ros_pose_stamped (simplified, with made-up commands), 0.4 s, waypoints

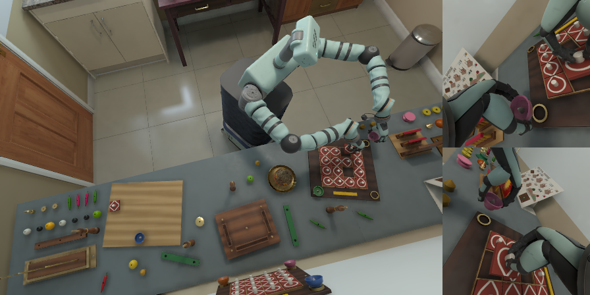R 664 14 88, 2 2 -100, 97 26 3, 5, tips 13 27 105, 20 47 106, 5 44 106. L 705 145 94, 1 3 -100, -96 27 0, 43, tips 12 -10 105, 20 -66 105, 6 -66 105. Base. Camera 504 -707 1182, -29 20 -94, 69 72 -7
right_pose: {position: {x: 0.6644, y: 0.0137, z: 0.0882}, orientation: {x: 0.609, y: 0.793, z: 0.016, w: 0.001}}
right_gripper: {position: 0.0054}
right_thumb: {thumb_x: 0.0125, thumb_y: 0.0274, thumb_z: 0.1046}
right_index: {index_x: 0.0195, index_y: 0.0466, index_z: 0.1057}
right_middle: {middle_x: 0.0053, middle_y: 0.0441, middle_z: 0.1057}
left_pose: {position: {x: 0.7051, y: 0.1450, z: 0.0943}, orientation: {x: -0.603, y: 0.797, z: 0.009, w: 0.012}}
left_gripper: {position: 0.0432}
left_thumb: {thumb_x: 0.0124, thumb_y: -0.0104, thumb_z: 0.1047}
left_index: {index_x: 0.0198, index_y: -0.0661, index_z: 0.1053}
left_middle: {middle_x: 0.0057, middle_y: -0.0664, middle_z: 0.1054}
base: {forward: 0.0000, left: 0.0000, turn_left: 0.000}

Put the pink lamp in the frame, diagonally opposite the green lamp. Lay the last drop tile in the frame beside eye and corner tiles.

right_pose: {position: {x: 0.6666, y: 0.0149, z: 0.0492}, orientation: {x: 0.600, y: 0.800, z: 0.018, w: 0.001}}
right_gripper: {position: 0.0000}
right_thumb: {thumb_x: 0.0126, thumb_y: 0.0334, thumb_z: 0.1025}
right_index: {index_x: 0.0185, index_y: 0.0426, index_z: 0.1037}
right_middle: {middle_x: 0.0052, middle_y: 0.0414, middle_z: 0.1045}
left_pose: {position: {x: 0.7135, y: 0.1389, z: 0.0453}, orientation: {x: -0.593, y: 0.805, z: 0.006, w: 0.018}}
left_gripper: {position: 0.0288}
left_thumb: {thumb_x: 0.0130, thumb_y: -0.0192, thumb_z: 0.1039}
left_index: {index_x: 0.0201, index_y: -0.0624, index_z: 0.1045}
left_middle: {middle_x: 0.0057, middle_y: -0.0622, middle_z: 0.1046}
base: {forward: 0.0000, left: 0.0002, turn_left: 0.000}
